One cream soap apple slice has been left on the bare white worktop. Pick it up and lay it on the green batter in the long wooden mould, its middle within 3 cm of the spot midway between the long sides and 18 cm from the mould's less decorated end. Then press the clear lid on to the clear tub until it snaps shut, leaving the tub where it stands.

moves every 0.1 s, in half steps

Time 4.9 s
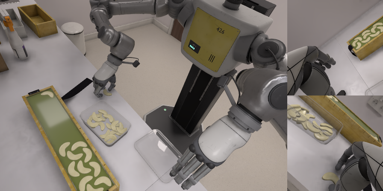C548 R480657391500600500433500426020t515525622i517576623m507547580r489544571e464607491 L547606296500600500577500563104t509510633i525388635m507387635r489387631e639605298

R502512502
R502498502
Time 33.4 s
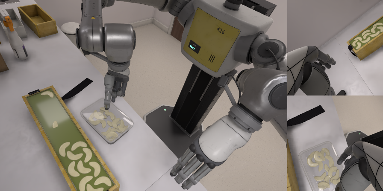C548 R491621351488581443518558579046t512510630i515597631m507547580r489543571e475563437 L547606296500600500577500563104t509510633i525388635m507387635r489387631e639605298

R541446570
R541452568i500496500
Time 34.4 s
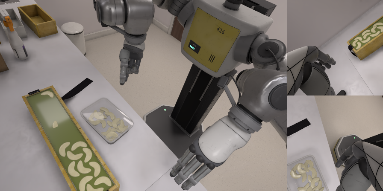C548 R500610366488582444518557580042t512511630i516591632m507547580r489543571e472555449 L547606295500600500577500563104t509510633i525388635m507387635r489387631e639605298

R501500504
hold
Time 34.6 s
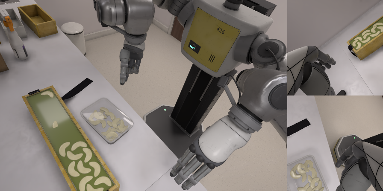C548 R500610366488582444518557580042t512511630i516591632m507547580r489543571e472555449 L547606295500600500577500563104t509510633i525388635m507387635r489387631e639605298

hold
hold
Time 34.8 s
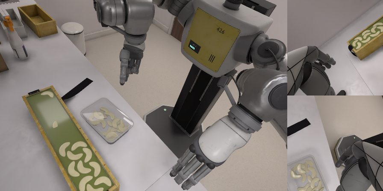C548 R500610366488582444518557580042t512511630i516591632m507547580r489543571e472555449 L547606295500600500577500563104t509510633i525388635m507387635r489387631e639605298

hold
hold
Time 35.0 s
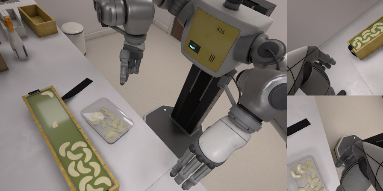C548 R500610366488582444518557580042t512511630i516591632m507547580r489543571e472555448 L547606295500600500577500563104t509510633i525388635m507387635r489387631e639605298

done
